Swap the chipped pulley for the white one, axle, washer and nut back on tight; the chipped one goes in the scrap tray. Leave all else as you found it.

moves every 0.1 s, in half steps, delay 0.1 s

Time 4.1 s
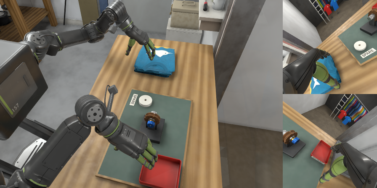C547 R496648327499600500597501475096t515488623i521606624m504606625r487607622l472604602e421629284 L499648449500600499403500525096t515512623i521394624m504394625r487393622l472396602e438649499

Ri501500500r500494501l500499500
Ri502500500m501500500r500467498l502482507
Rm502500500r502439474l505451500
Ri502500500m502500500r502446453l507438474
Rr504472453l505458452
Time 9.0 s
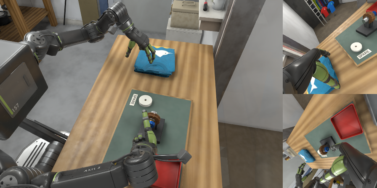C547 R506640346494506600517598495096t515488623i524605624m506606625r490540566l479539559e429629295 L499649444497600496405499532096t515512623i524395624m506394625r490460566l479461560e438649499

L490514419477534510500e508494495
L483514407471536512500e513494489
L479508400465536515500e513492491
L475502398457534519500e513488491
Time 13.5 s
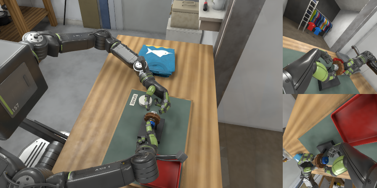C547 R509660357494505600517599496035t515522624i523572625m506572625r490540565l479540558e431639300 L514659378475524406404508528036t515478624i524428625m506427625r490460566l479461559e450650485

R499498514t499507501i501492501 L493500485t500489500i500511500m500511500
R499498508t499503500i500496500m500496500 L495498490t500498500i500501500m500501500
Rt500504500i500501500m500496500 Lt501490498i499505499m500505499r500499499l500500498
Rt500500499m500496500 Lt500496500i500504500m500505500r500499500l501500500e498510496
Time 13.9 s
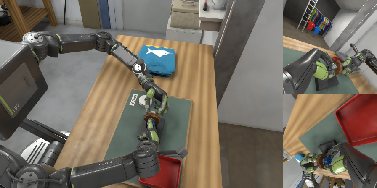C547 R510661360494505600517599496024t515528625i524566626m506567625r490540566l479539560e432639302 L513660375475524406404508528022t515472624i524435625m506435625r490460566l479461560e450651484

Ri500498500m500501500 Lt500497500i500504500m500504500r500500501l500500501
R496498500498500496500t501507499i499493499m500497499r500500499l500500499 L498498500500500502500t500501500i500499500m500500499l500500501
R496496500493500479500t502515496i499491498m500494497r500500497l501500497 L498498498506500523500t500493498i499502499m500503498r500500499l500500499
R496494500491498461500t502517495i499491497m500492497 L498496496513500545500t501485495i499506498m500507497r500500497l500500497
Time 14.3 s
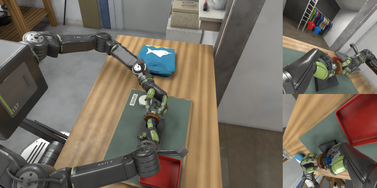C547 R510661360494506600518598495023t515528624i524566626m506566625r490540566l478539559e431639302 L513660375474524406404508528019t515470624i524437625m506436625r490460566l479461560e450652483

R496494500488498447500t501512497i499493498m500495498r500500497l501501497 L500496498518500561500t502482494i499509497m500509497l501500497
R496494498486500439500t500511497r500500497 L502498498521500574500t503484495r500500497
R494494498485502437500r500500497l500500498 L502498498523500576500t504484495i499508498m499510497r500500497l501499497e527430464
R494494500486500439500t499511497r500500497l500500498 L500498500521500572500r500500497
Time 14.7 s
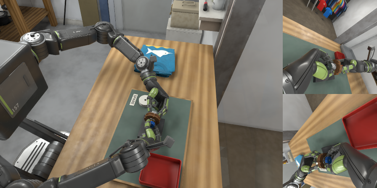C547 R510661360497515599547587488021t516530624i524566625m506565625r490540563l479540556e425643291 L513660375466523409409470527015t514467623i524438625m507436625r490460563l479461557e455636481

R494494500491500461500e478508474 L500496500513500545500r500500497l500500498
Rr500501497l500501498 Lr500500497l500500498
R498496500500500498500t499513496i499491498m500494498l500501498
Rt499511497i499492498m500495498r500501498l500501498
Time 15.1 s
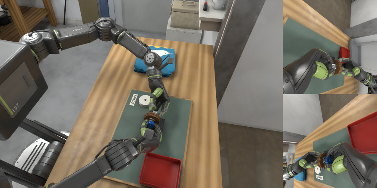C547 R509661360504524597574564481021t516530624i524566625m506565625r490540559l479540553e420645285 L513660375457517411429432521015t515467624i524438625m506437625r491460559l479460554e458629475

Rt500512496m500494498r500501498 Lr499499498l500499498
Rl500501499
Rt500511497m500495498r499501499
Rr499502499 L498498500r500498499l500499499
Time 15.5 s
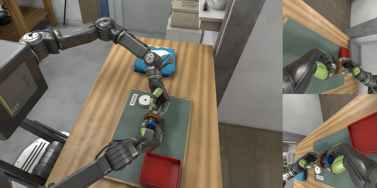C547 R510661360504524597574564481021t515530624i524566626m506566625r490542556l478541551e420645285 L513660375457518411429433521015t515468624i524438625m506437625r490459557l479459552e459629475

hold
R498494500
L498498500
R496496500t500512497m500494498
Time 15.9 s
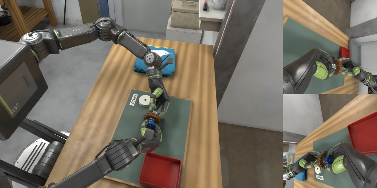C547 R510660360504524597574564481021t515530624i524566626m506566625r490543556l478542551e420645285 L513660375457518411429433521015t515468624i524438625m506437625r490458556l478458551e459629475

Rt500514496i499491498m500493498
Rt500516495i499490497m500492497
R496496500497500484500t500517495i499489497 L498498500505502514500
R496496500491500461500 L500498500511502537500
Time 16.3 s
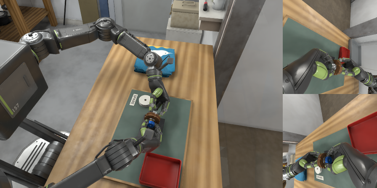C547 R509660360504524597574564481020t515531624i524566626m506566625r490543556l478542551e420645285 L513660375457517411429433521015t515468624i524438625m506438625r490458556l478458551e459629475

R494496498486500441500 L500498498518500555500e524502446
R494496498481500426500t501511497i498493498m500494498 L502500498521500570500
R494496500481500424500t501512496e483518487 L502500500521500572500e526518412
R492496499485500429500t501514495i498492497m500493497e476540492 L500500500517500563500
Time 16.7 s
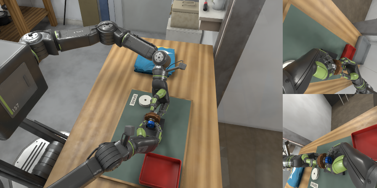C547 R510661360516530594593527476020t514531624i524566625m506566625r490543556l478542551e415649280 L514660375452510413461409511015t515468624i524438625m506438625r490458556l478458551e463629464

R492496499486500439500t501512496i499493498m500495498 L500502500516500555500
R494496500493500463500t501513496 L498498500510502533500
Rt501515496i499492498m500494498 L498498500503500512500
R496494500t501517495i499491498m500492498
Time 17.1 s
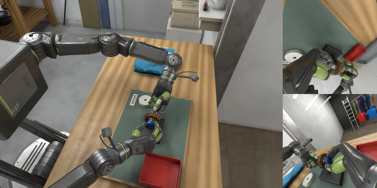C547 R509661360528531591596485476021t515530624i524566625m506566625r490543556l478542551e410658280 L514660375450501414498400500015t514467624i524438625m506437625r490458556l478458551e466631447

Rt501517494i499490497m500492497
R498494500500500500500t501513496i499492498m500494498 Lt505484494i498508497m500510495r500499500
R498496500t500504499i499497499m500498499
R496496500502502504500t500499500i500501500m500501500 L498498502498500496500
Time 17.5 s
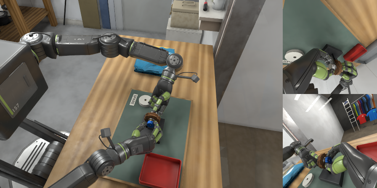C547 R509661360529531591595483476020t515531624i524566625m506566625r490543556l478542551e410658280 L514660375450500414500400500015t514467624i524438625m506437625r490458556l478458551e466631447

R498496498508502527500t500497500i500504500m500503500 L498496502494500473500e495506544
R500498498512500551500t500497500m500503500 L496496502488500451500
R502498498514500561500i500502500 L496494502482500443500
R504500498517500573500 L496494502481500432500
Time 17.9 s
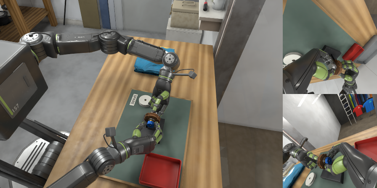C547 R509660360525530592597497474026t514528624i524568625m506568625r490543556l478542551e412653279 L514660375450504414487401503015t517468623i523438625m506438624r490457556l478458551e465632457

R506502498523500592500t500499500r500499501l500500501 L496494502476500414500t500484495m500508496
R504500498527498604500t501498500m500499500r500498504l501498502 L494494502471500400500e462534585
R500500500526498608500l501498503 L494496502469500398500
R498500500525498596500r500499504l500499502 L494496504473498408500
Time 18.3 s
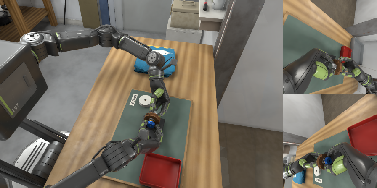C547 R510661359505523597573566481029t514526624i524569625m506569625r490542557l478541552e420644285 L513660375457518412428434521015t517468623i523437625m506438624r490457556l478458551e458637475

R498500500519500574500m501500500r500499504l500499505 L494496502481498430500
R498500498514500559500r500499504 L494496500484500445500
R498502498512500555500i500499500r500500505l501499504 L496498500484500447500
R498502500511500541500t500504500i500495500l501500503 L496498502489500461500e484550497
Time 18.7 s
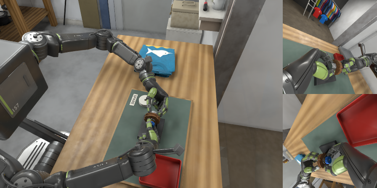C547 R510660359495506600520598495030t515525624i524569625m507569625r490540563l478539557e431638299 L513660375469524408405488529015t517467623i523437625m506438624r490457556l478458551e451650482

R496498500506500523500r500500502 L496498502493500479500
R496498498498500494500t500504500i499500500 L498496500500500504500t499484495
R496496500490498465500t500503500i499501500 L498496498508500531500
R494496498488500451500t500499500i499497500m500499500 L500496498513500545500
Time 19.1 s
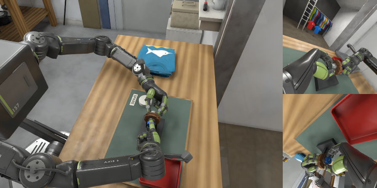C547 R510660360495501600504600499025t515528624i524567626m507569625r490540566l479539560e434637307 L513660375473524407404505529015t517468624i523437625m506438624r490457556l478458551e449656482

R494494498488500449500t500505499i500494499m499496499r500500498l500500498 L500498500514500549500
R496494498484500439500t501508497i500492498m499495498r500500497l501500497 L502498500518500559500e525438484
R496494500478500416500t500508498i500494498r500500497 L502498498524500578500
R494494500475500400500t500509498i499494499m500496499r500500497l501501497 L502498498529500592500
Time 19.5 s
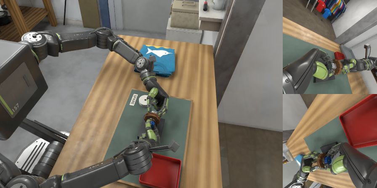C547 R510660360497514599543590489022t516530624i524566626m506567625r490540564l479539558e426640293 L513660375464522409410465527015t515468624i524438625m506438624r490457556l478458551e454643481

R492494499474502394500t500511497i499493498m500496499r500500497 L502500498529500598500
R492496499475502398500t500513496i498492498m500495498r500500497l500500498 L502502498527500596500
R492498501480500414500t501515495i498491497m500494497r500500497l500500498 L502500500524502582500e533480402
R492498503483498427500t501517494i498490497m500493497l500500498e473550492 L500500500521502568500
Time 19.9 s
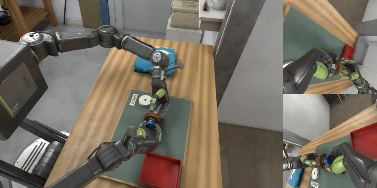C547 R509661359515530594592530475021t516530624i524565625m506566625r490540561l479540555e415647280 L513660375452510413458410513015t514468624i523438625m506438624r490457556l478458551e462634466

R492496501484500439500t500512496i499493498m500495498e476564504 L500500500516502557500
R494498500491500461500t500503500i500498500m500499500r500500501l500500501e483548507 L498500502509502535500t504484495
R498496500499500490500t500498500i500501500m500502500 L496498502503500508500
R500496500506500525500t500497500i500503500m500503500 L496498502494500475500
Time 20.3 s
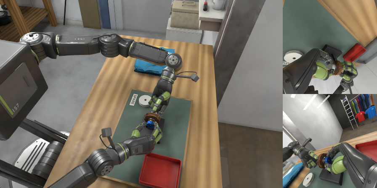C547 R509661360528531591596485475021t516530624i524566626m506566624r490540559l478540554e410658280 L514660375449500414498400501015t513468624i523438625m506437624r490457556l478458551e466632448

R502496500514500551500i500502500 L496496502486500451500
R502498500515500563500 L496496502482500441500e482498583
R504500498518500578500t500499500i500501500m500499500r500500502l501500501 L496496502479500426500
R504500498523500596500t499498501m500500501l501499502 L494494502474500410500
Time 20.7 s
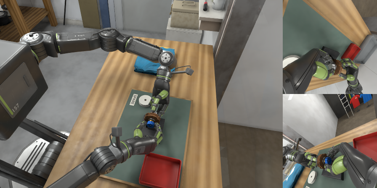C547 R509661359519530593595518475027t516527624i524568626m506569624r490540560l478540555e413651279 L514660375451508413469405510015t515468624i523438625m506438624r490457556l478458551e464632461

R504498498527500604500r500500502l501499502 L492494503471500400500
R502498500526500608500r500500502l500500502 L492496503471498398500
R500498500523498592500t500499500m501500500r500500502l500500502 L494498502476498412500
R498500500517498569500r500500502 L494498502481498432500
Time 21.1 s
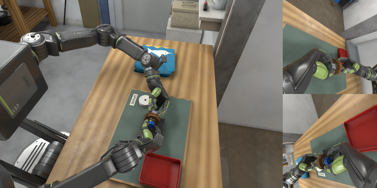C547 R510661359500517599553583485029t515525625i524569626m506569625r490540563l479539557e424642289 L513660375461521410415454525015t516468624i523438625m506438624r490457556l478458551e456640480

R498502498514500559500r500500502l500500502 L494498500484500443500
R498502498512500553500t500504500i500496500m500496500r500500502 L494498500486500449500e480560501
R496500500509500537500t500505500i500494500m500495500 L496500500488500465500
R496500500505500516500t500505500i500494500m500500499 L498498500495500484500
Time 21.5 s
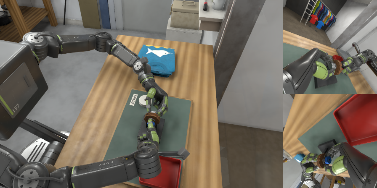C547 R510660359495503600508600498029t515525625i524569626m507569626r490540565l478539559e433637305 L513660375473525407404500528015t516468624i523438625m506438624r490457556l478458551e450653483

R496498498497500488500t500502499i500498499m500498499 L498498500503500510500
R496494500491500463500t501508497i499496498m500495498r500501498l501500499 L498496498510500535500
R494494498488500451500t501515495i498492497m499491497r500500497l501500497 L500496498513500547500
R494494498486500447500t501516495i498490497r500500497 L500498500514500549500
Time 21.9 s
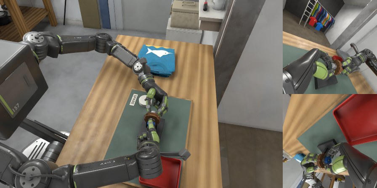C547 R510660360495504600514599496022t516529624i524566625m506567625r490540566l479539559e432638302 L513660375471524407404495528015t516468624i523438625m506438624r490457556l478458551e451651483

R496494498483500433500t500511497i499492498m500494498r500500497l501500497 L502498500518500561500e526440480
R496494498478500412500t500513497i499491498m500493498r500500497 L502498498524500582500
R494494498475500400500t500516495i499489497m500492497r500500497l500500498 L502498498529500594500
R492496497474500394500r500500497l500500498 L502500498531502599500
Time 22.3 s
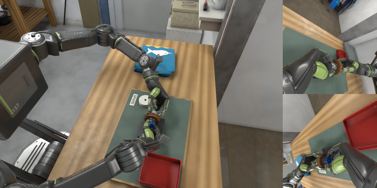C547 R510660360501520598562577484021t516530624i524566625m506566625r490540562l479539556e423642288 L513660375460519410419446524015t515468624i524438625m506438624r490457556l478458551e456638478

R492496499475500400500t501518495i498489497m500491497l500500498 L502500498527502592500
R492496499480500416500r500501497l500501498 L500500498522500578500e531478408
R492496501483500427500e470556494 L500500500519500566500
R492498501486500441500t500510497i499494498m500495498r500500499e475566506 L500500500516502553500
